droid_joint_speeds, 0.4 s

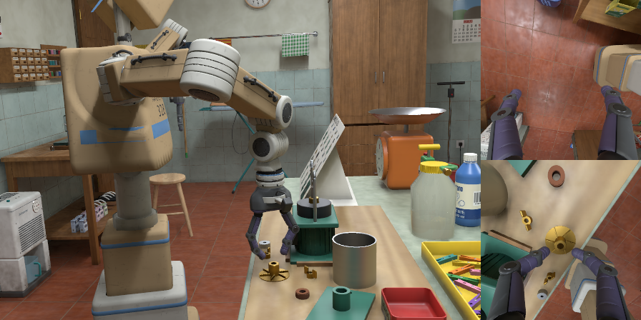R joints 100 59 -123 112 -65 -5 -50, 321 -389 71, 0 0 -100, -98 -18 0, 35, tips 0 -26 146, 0 25 147. L joints -40 138 -81 78 49 42 -134, 166 714 232, 0 0 -100, 0 -100 0, 126, tips 0 75 146, 0 -74 147. Torso joints 539. Base. Camera 117 -1365 470, 14 97 -19, 99 -15 -5

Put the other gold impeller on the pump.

[-0.20, -0.06, -0.03, -0.14, 0.17, -0.09, -0.09, 0.80, 0.000, 0.011, 0.000, 0.000, -0.015, 0.002, 0.00, 0.00, 0.00, 0.00, 0.00, 0.00, 0.00, 0.00, 0.000, 0.000, 0.000, 0.000, 0.000, 0.000, 0.000, 0.000, 0.000, 0.000]
